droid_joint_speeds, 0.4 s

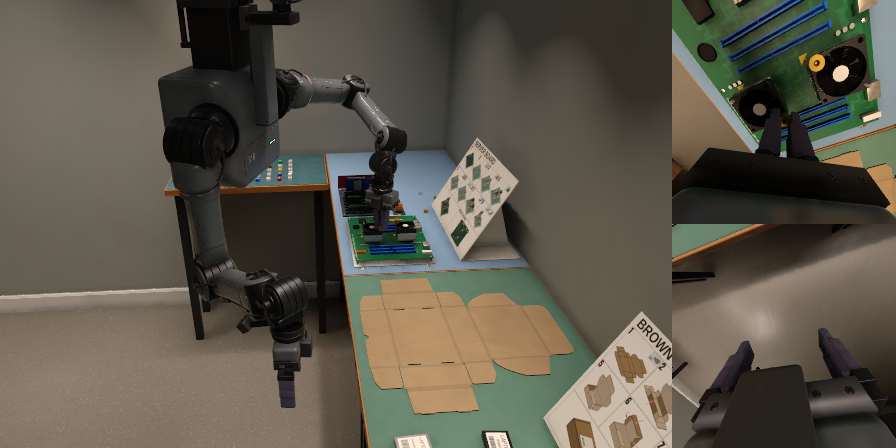R joints -3 -5 39 121 -5 -115 -48, 313 -447 99, 0 0 -100, 24 -97 0, 94. L joints 65 68 -91 121 -74 -20 35, 335 324 86, 0 0 -100, 96 -26 0, 14. Torso joints 497. Base. Camera 656 -1265 897, -25 86 -45, 96 28 -1

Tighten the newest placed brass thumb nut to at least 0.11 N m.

[0.00, 0.00, 0.00, 0.00, 0.00, 0.00, 0.00, 0.00, 0.09, 0.00, -0.11, 0.01, 0.05, 0.01, -2.08, 0.92, 0.001, 0.000, 0.000, 0.000]
